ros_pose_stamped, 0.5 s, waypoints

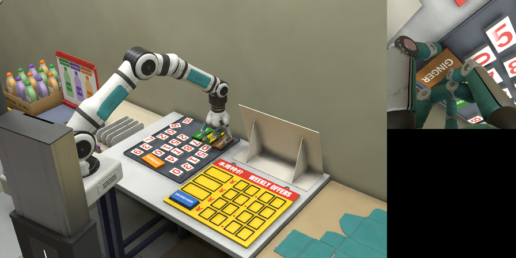R 651 -236 56, -1 0 -100, 20 98 0, 65, tips 0 -37 147, -14 4 118, 25 34 147, -25 35 146, 20 7 92. Base. Camera -870 -1069 1173, 72 45 -52, 51 -86 -4
pose: {position: {x: 0.6507, y: -0.2363, z: 0.0564}, orientation: {x: -0.100, y: -0.995, z: 0.000, w: 0.006}}
gripper: {position: 0.0652}
thumb: {thumb_x: 0.0000, thumb_y: -0.0367, thumb_z: 0.1466}
index: {index_x: -0.0138, index_y: 0.0041, index_z: 0.1177}
middle: {middle_x: 0.0251, middle_y: 0.0343, middle_z: 0.1467}
ring: {ring_x: -0.0249, ring_y: 0.0345, ring_z: 0.1465}
little: {little_x: 0.0201, little_y: 0.0072, little_z: 0.0915}
base: {forward: 0.0000, left: 0.0000, turn_left: 0.000}

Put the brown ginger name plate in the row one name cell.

pose: {position: {x: 0.6866, y: -0.2318, z: 0.0406}, orientation: {x: -0.052, y: -0.999, z: -0.001, w: -0.001}}
thumb: {thumb_x: 0.0000, thumb_y: -0.0371, thumb_z: 0.1466}
index: {index_x: -0.0170, index_y: 0.0056, index_z: 0.1132}
middle: {middle_x: 0.0246, middle_y: 0.0346, middle_z: 0.1469}
ring: {ring_x: -0.0247, ring_y: 0.0353, ring_z: 0.1465}
little: {little_x: 0.0202, little_y: 0.0067, little_z: 0.0933}
base: {forward: 0.0000, left: 0.0001, turn_left: 0.000}
